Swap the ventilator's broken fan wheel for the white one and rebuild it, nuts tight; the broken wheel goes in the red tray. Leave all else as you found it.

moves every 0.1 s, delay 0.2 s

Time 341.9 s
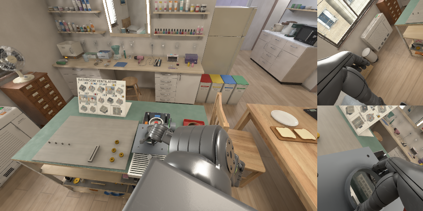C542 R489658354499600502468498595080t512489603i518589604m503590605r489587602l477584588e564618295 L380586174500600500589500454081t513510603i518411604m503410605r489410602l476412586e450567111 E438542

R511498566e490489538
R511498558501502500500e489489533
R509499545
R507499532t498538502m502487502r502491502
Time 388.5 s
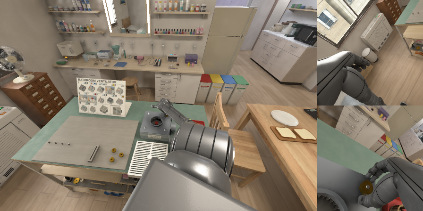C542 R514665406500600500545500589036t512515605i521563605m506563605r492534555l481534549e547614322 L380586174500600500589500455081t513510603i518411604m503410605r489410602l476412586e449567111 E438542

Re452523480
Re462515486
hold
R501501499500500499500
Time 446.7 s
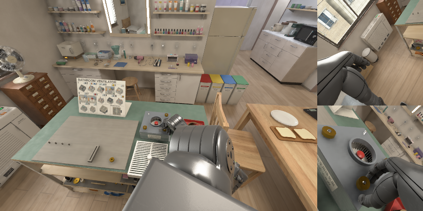C542 R512665372500600500477500597032t513516604i519560605m505561605r491534555l482533550e562620289 L380586174500600500589500455081t513510603i518411604m503410605r489410602l476412586e449567111 E438542

hold
hold
R503500507
R502500513
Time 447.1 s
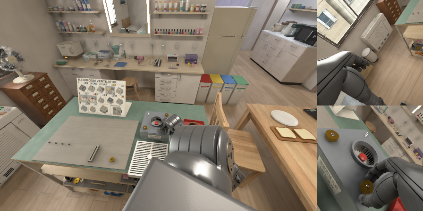C542 R510665372500600500477500597033t513516604i520562606m505562605r491534555l482533550e561621289 L380586174500600500589500455081t513510603i518411604m503410605r489410602l476412586e449567111 E438542

R493500512
R484500505
R483500494t500504500
R489500486t502507500
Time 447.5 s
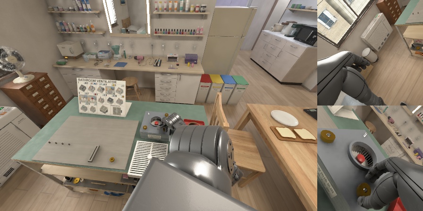C542 R510665375500600500477500597038t511511604i520562606m505562605r491534555l482533550e561621292 L380586174500600500589500454081t513510603i518411604m503410605r489410602l476412586e449567112 E438542

R496500480t502508500
R503500479t501503500
R512500487t501500500
R520500497t500499500
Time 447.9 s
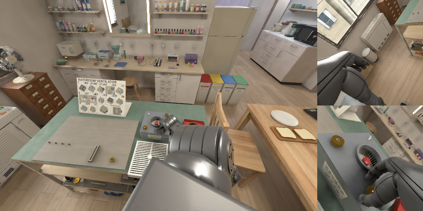C542 R506665369500600500477500597031t512518604i520562606m505562605r491534555l482533550e559623288 L380586174500600500589500455081t513510603i518411604m503410605r489410602l476412586e450567111 E438542

R526500503500500500500m500497500
R528501505m499494499
R521501509i500499499m499491499
R511500514i499494499
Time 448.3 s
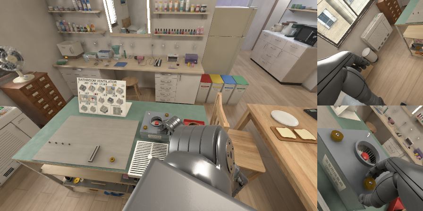C542 R513665369500600500477500597037t513517604i521567606m506566606r491534555l482533550e564620286 L380587174500600500589500454081t513510603i518411604m503410605r489410602l476412586e450567111 E438542

R501500518i498493499m500499500
R493500519m500502500
R487500513i500499500
R483500504i501501500
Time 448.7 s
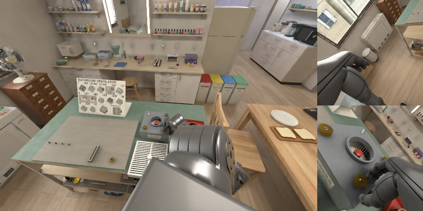C542 R514665374500600500477500597031t513517604i520561605m505560605r491534555l482533550e563620289 L380586174500600500589500455081t513510603i518411604m503410605r489410602l476412586e449567112 E438542

R480500499
R479499496t504502500i500501500
R483499491t507504500
R489500485t509508500
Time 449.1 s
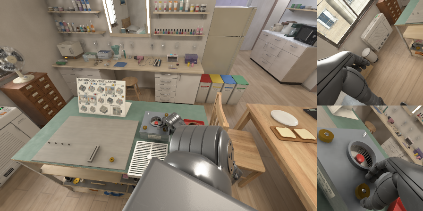C542 R509665375500600500477500597038t506511604i520562605m505562605r491534555l482533550e560621292 L380586174500600500589500455081t513510603i518411604m503410605r489410602l476412586e449567111 E438542

R497500481t506509499
R504500480t501502500
R512500487t498499500
R520500496
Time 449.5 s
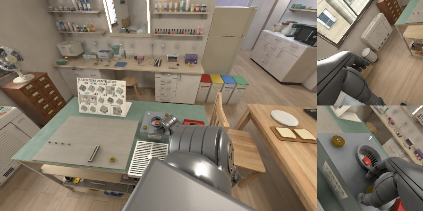C542 R507665369500600500477500597031t515518604i520562605m505562605r491534555l482533550e560623288 L380586174500600500589500455081t513510603i518411604m503410605r489410602l476412586e450567111 E438542

R525501502
R528501505m499494499
R521501509m499491499
R512500514i498494500m499493499
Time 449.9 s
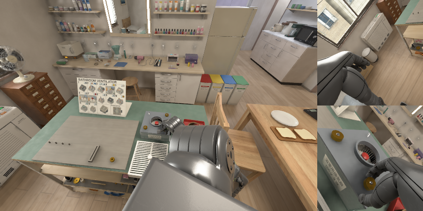C542 R513665369500600500477499597037t513517604i521567606m506566606r491534555l482533550e564620286 L380587174500600500589500454081t513510603i518411604m503410605r489410602l476412586e450567111 E438542

R501500519i498492500m500499500
R494499520
R487500513i501500500m500502500
R482500504i501501500
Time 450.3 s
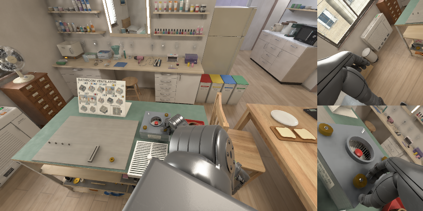C542 R514665374500600500477500597031t513517604i519561606m505560605r491534555l482533550e563620289 L380586174500600500589500455081t513510603i518411604m503410605r489410602l476412586e449567112 E438542

R480500498e491505505
R479499496
R483499491t507505501i500501500
R490500486t508508500
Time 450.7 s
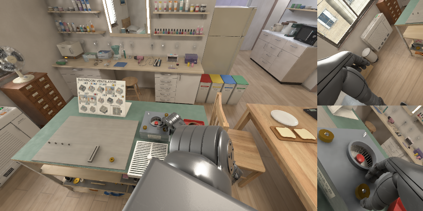C542 R508665375500600500477500597038t507511604i520561606m505562605r491534555l482533550e559621293 L380586174500600500589500455081t513510603i518411604m503410605r489410602l476412586e449567112 E438542

R497500481t506508500
R504501480t501502500
R512500487t499499500
R519500496t498498500
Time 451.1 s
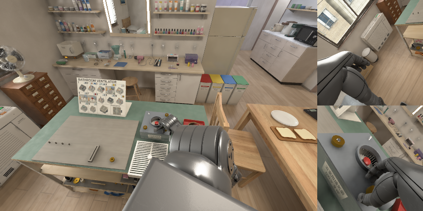C542 R506665370500600500477500597031t515518605i520562606m505562605r491534555l482533550e560622290 L380586174500600500589500455081t513510603i518411604m503410605r489410602l476412586e450567111 E438542

R525500502
R527501504m499494499
R521501509m499491499
R510500513i498494499m500493499
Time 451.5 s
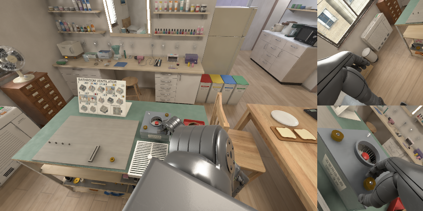C542 R512665369500600500477499597037t513516605i521565606m506568606r491534555l482533550e563621287 L380586174500600500589500454081t513510603i518411604m503410605r489410602l476412586e450567111 E438542

R496500510i498492499m500499500
R485499505
R485500500i500499500m500502500
Ri500501500
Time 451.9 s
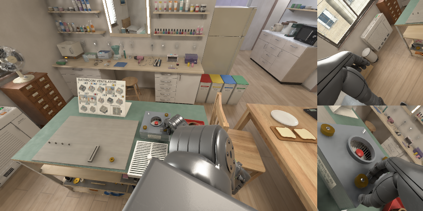C542 R513665372500600500477500597032t513516605i520561605m505561605r491534555l482533550e563620289 L380586174500600500589500455081t513510603i518411604m503410605r489410602l476412586e449567111 E438542

Rm500501500
hold
hold
hold
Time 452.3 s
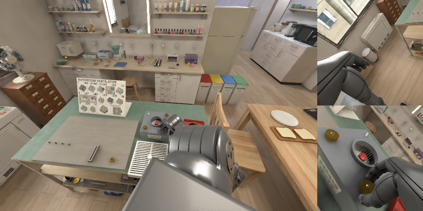C542 R511665372500600500477500597033t513516605i520561605m505562605r491534555l482533550e562621290 L380586174500600500589500455081t513510603i518411604m503410605r489410602l476412586e450567111 E438542

R502500507
R501500513
R493500512
R483500505
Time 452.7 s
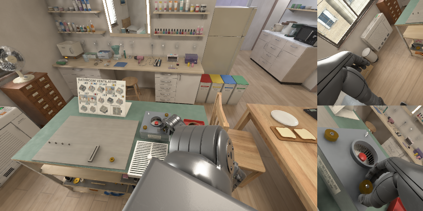C542 R511665373500600500477500597033t513516605i520562605m505562605r491534555l482533550e562621290 L380586174500600500589500455081t513510603i518411604m503410605r489410602l476412586e449567111 E438542

R483500494t500504499
R489500486t502507499
R496500480t502508499
R503500480t501503500
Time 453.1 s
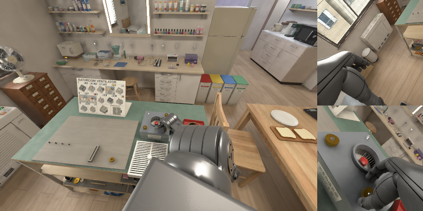C542 R506665373500600500477500597034t512515604i520562605m505562605r491534555l482533550e559622292 L380586174500600500589500455081t513510603i518411604m503410605r489410602l476412586e449567111 E438542

R512500487t500500501
R520500497
R525500503
R527501505m499494499
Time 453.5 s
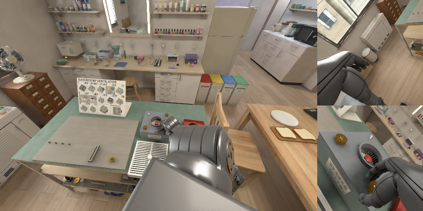C542 R509665368500600501477499597035t513517605i520562605m506567606r491534555l482533550e562621287 L380586174500600500589500455081t513510603i518411604m503410605r489410602l476412586e450567112 E438542

R521500509i500499500m499492499
R511500514m499493499
R502500518i498493500m500498500
R494500520m500501500
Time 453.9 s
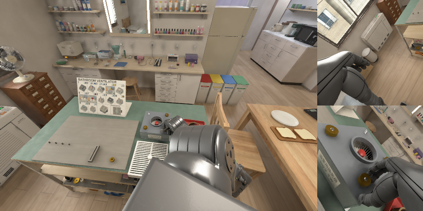C542 R515665370500600500477500597034t513517605i521566605m505562605r491534555l482533550e565619287 L380586174500600500589500455081t513510603i518411604m503410605r489410602l476412586e450567111 E438542

R487500513i500499500
R482500504i500501500
R479499498
R479499495t504502500i500501500
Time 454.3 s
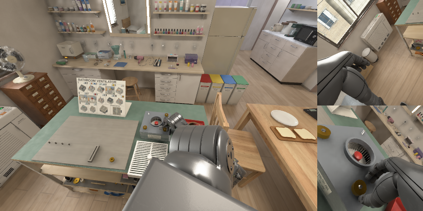C542 R512665376500600500477500597033t511515605i520561605m505562605r491534555l482533550e563620292 L380586174500600500589500455081t513510603i518411604m503410605r489410602l476412586e449567111 E438542

R482499490t509504500e494504498
R488499485t514506500
R495500480t512508499
R503500480t504503500
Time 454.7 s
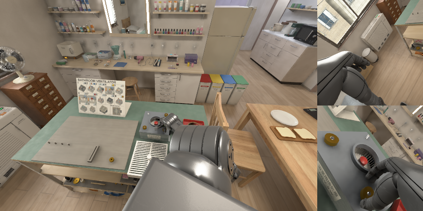C542 R506665373500600500477500597034t512515605i520562605m505562605r491534555l482533550e559622292 L380586174500600500589500455081t513510603i518411604m503410605r489410602l476412586e449567111 E438542

R512501487t498500500
R520500497t496499501
R526500502t497499500
R529501505
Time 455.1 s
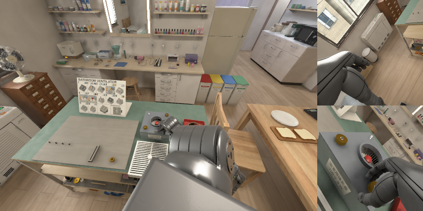C542 R508665368500600501477499597033t515518604i520562605m506565606r491534555l482533550e561621288 L380586174500600500589500455081t513510603i518411604m503410605r489410602l476412586e450567111 E438542

R521501509m498492499
R512501513i498495499m499492498
R496500510i498493499m500498500
R485499505500498500500i499495499m500501500
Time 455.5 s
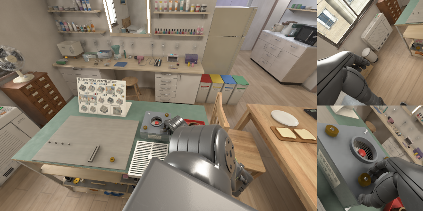C542 R515666371500600500477500597033t513517604i520565606m505561605r491534555l482533550e565619288 L380586174500600500589500454081t513510603i518411604m503410605r489410602l476412586e450567111 E438542

R484500500500484500500i500499500
R490500499500468500500i501501500
R498500499500456500500
R501500500500451500500
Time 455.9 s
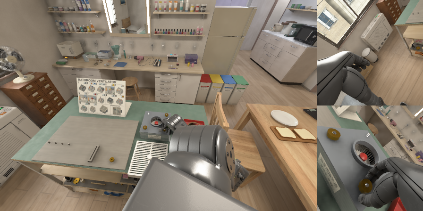C542 R511666372500600500463500593032t513517604i520561605m505562605r491534555l482533550e567617293 L380586174500600500589500455081t513510603i518411604m503410605r489410602l476412586e450567111 E438542

R502500500500449501500
R501499501500452501500
R501498502500465501500
R500498502
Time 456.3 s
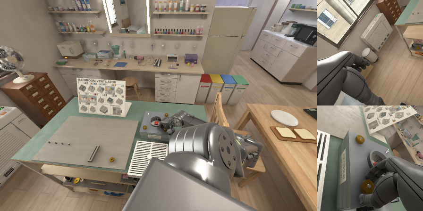C542 R510666372501600500424500565032t513517604i520562605m505562605r491534555l482533550e576603304 L380586174500600500589500454081t513510603i518411604m503410605r489410602l476412586e449567111 E438542

hold
hold
hold
hold
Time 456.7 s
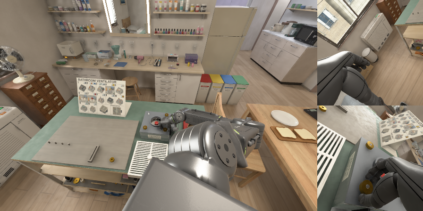C542 R510665372500600500411500545032t513517604i520562605m505562605r491534555l482533550e579592314 L380586174500600500589500455081t513510603i518411604m503410605r489410602l476412586e449567111 E438542

Rt500504500i500496500m500496500
R501500499
R501500499499501500500t500504500m500496500
Rt500504500i500496500m500496500
R501500499500502500500m500496500
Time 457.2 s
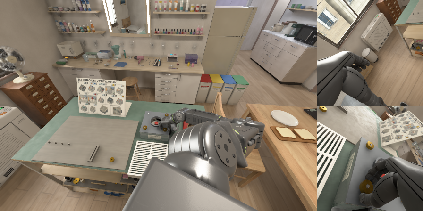C542 R510666372500600500411500545026t513520604i520559605m505559605r491534555l482533550e579592314 L380586174500600500589500455081t513510603i518411604m503410605r489410602l476412586e449567111 E438542

R500500500500503500500t500504500i500496500m501500500
R500500500500506500500t500504499i499499500m500498499
R500500499500511500500t501516495i498494498m500492497r500500498l500500498
R501500499500525500500t503526490i498489496m499487495l501500498e497526474
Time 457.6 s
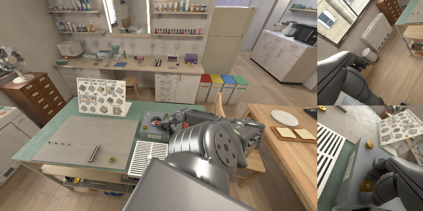C542 R510666372500600500412500547022t513522605i521556605m505557605r491534555l482533550e579592314 L380586174500600500589500455081t513510603i518411604m503410605r489410602l476412586e449567111 E438542

R500500500500536500500t504527489i498487496m499486494r500500498
R501499501501533500500t505527489i498486496m500484494r500500498l501501498
Rr500500498
Rm500485494r500500498l500500498
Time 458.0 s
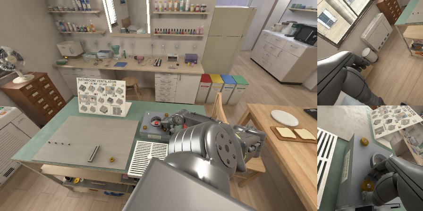C542 R510666371500600499428501569018t510525604i520555605m504557605r491534553l482533548e577602304 L380586174500600500589500455081t513510603i518411604m503410605r489410602l476412586e449567111 E438542

Rt509527489r500500498l500500498
hold
Rr500500498l500500498
R500500500500511500500
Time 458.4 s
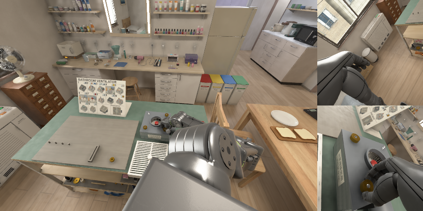C542 R511666372500600500437500578018t510524604i520555605m505555605r492534551l482534546e576605302 L380586174500600500589500455081t513510603i518411604m503410605r489410602l476412586e449567111 E438542

R500500500500529500500r500501498l500501498
R500500500500536500500
R500499500500528500500t510527488r500501498
R500499500500515500500
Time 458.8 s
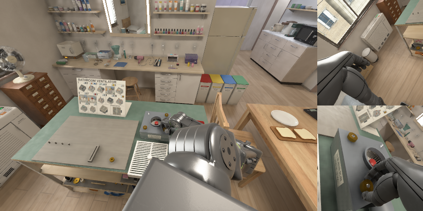C542 R510666372500600500450500587018t509525604i520555605m505555605r492535549l482534544e571612296 L380586174500600500589500455081t513510603i518411604m503410605r489410602l476412586e449567111 E438542

Rt513527488r500501499
hold
hold
Rt511521493i498490497m499490496
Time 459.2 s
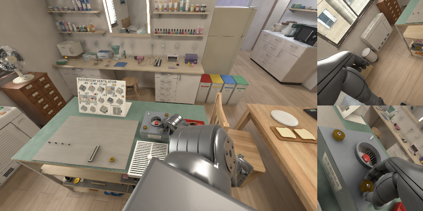C542 R511666372500600500467500594017t507525603i520555605m505555605r492535547l482535543e568616293 L380586174500600500589500455081t513510603i518411604m503410605r489410602l476412586e450567111 E438542

Rt504507499i499496499m500496499
Rt500499500i500501500m500501500
Rt500499500
Rt501499500i500502500m500502500
Rt501498500i500502500m500502500
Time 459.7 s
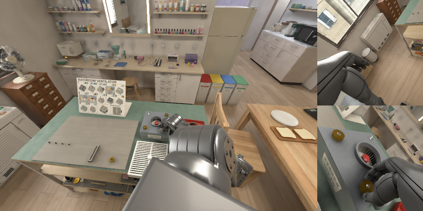C542 R510665372500600500467500594020t507523604i521556605m505556605r492536547l482535543e567616293 L380586174500600500589500455081t513510603i518411604m503410605r489410602l476412586e449567111 E438542

Rt502494500i500506500m500505500r500499501l500500501
Rt504492500i500507500m500506500r500500503l501498502
Rt504494500i499505500r500499503l500499504
Rr500499506l500499503
Rt502500500
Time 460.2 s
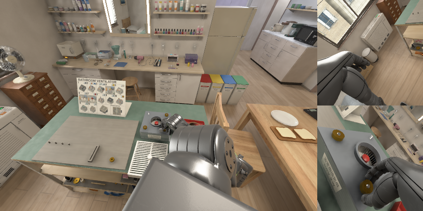C542 R510665372500600500467500594031t509517604i521561605m505561605r492535548l482534544e567616293 L380586174500600500589500455081t513510603i518411604m503410605r489410602l476412586e449567111 E438542

Rr500499504l500500501
Rr500500502l500500501
hold
Rl501500501
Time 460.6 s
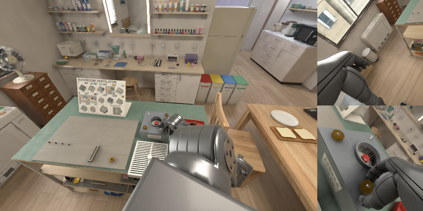C542 R510665372500600500467500594036t512515604i520563605m505563605r492534555l482533548e567616293 L380586174500600500589500455081t513510603i518411604m503410605r489410602l476412586e449567111 E438542

Rl501500501
Rl500500501
R501496500t500499501i500501500m500501500l500500501
R501489500l500500501
R499480499500499500500m500501500l500500501
R495474497500498500500
R484475492500495500500
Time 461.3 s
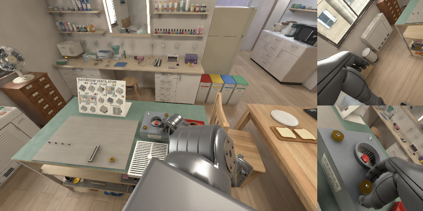C542 R511664372500600500467500594037t512514605i520564605m505564605r492534555l482533549e568616293 L380586174500600500589500455081t513510603i518411604m503410605r489410602l476412586e449567111 E438542

R468483484500491500500
R454492477500486500500
R444499472500483500500
R439503470499481501500
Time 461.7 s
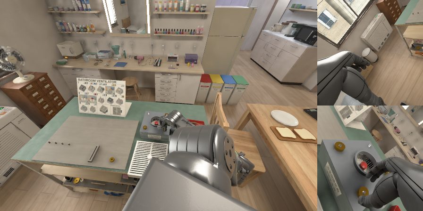C542 R504656369500600500461500592038t512514605i520564605m505565605r492534555l482533549e567615296 L380586174500600500589500455081t513510603i518411604m503410605r489410602l476412586e449567111 E438542

R437506468499480501500
R437509468499480501500
R438513469500480501500
R438516469500480501500
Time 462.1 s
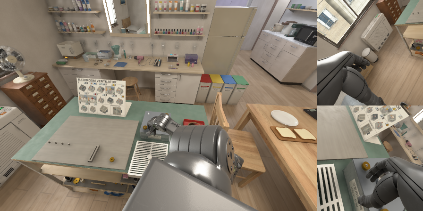C542 R487657360500600500445500584038t512514605i520564605m505565605r492534555l482533549e563618299 L380586174500600500589500455081t513510603i518411604m503410605r489410602l476412586e449567111 E438542

R438518469500480501500
R438519469500480500500
R439520469500480500500
R439520469500480501500
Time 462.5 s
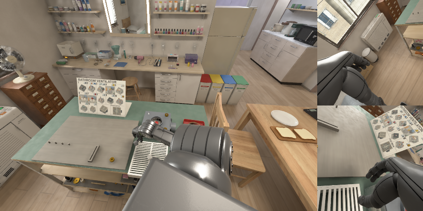C542 R467662350500600500428500569038t512514605i520564605m505565605r492534555l482533550e552622303 L380586174500600500589500455081t513510603i518411604m503410605r489410602l476412586e449567111 E438542

R439520469499481501500
R442519471499482501500
R447517474500483501500
R457514478500486501500
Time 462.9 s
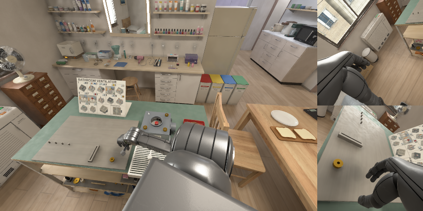C542 R447669339501600500415501552038t512514605i520564605m505565605r492534555l482533550e539626306 L380586174500600500589500455081t513510603i518411604m503410605r489410602l476412586e450567111 E438542

R468511483500489501500
R479507489500493501500
R489504494
hold
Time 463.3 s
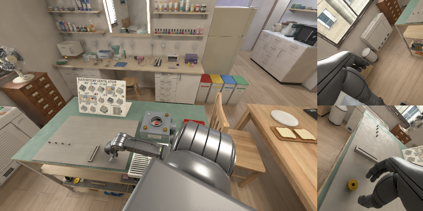C542 R432674332501600500407501537038t512514605i520564605m505565605r492534555l482533550e527628307 L380586174500600500589500455081t513510603i518411604m503410605r489410602l476412586e450567111 E438542

hold
hold
hold
R501507500
R502514499
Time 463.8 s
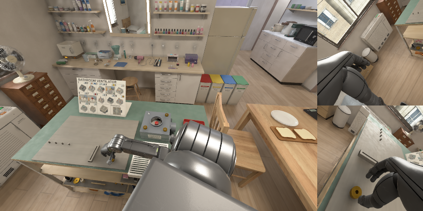C542 R429675330500600500406500534038t512514605i520564605m505565605r492534555l482533550e524628307 L380586174500600500589500455081t513510603i518411604m503410605r489410602l476412586e450567111 E438542

R502521499500499500500
R503524499
R502523500
R502520500
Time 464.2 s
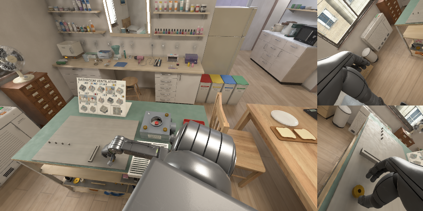C542 R429679330500600500406500534038t512514605i520564605m505565605r492534555l482533550e524628306 L380586174500600500589500455081t513510603i518411604m503410605r489410602l476412586e450567111 E438542

hold
R501506500
hold
hold
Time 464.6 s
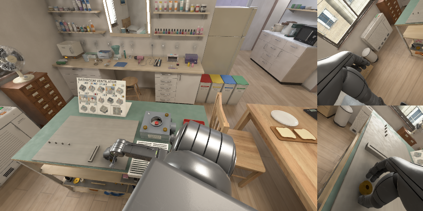C542 R429685330500600500406500533038t512514605i520564605m505565605r492534555l482533550e523629305 L380586174500600500589500455081t513510603i518411604m503410605r489410602l476412586e450567111 E438542

hold
Rt501504500i500498500m500497500
Rt501506500i500495500m500495500
Rt500506500m500495500
Rt500506500i500495500m500495500
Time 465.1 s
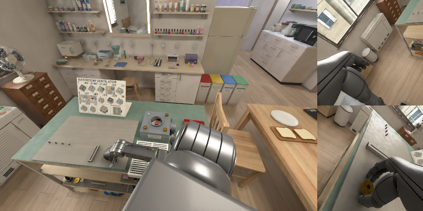C542 R429686330500600500406500533035t512516605i520563605m505563605r492534555l482533550e523629305 L380586174500600500589500455081t513510603i518411604m503410605r489410602l476412586e450567111 E438542

Rt500506500i500495500m500495500
Rt500506500i500495500m500495500
Rt500500499i500495500m500499500
Rt500503499i500499500m500499499
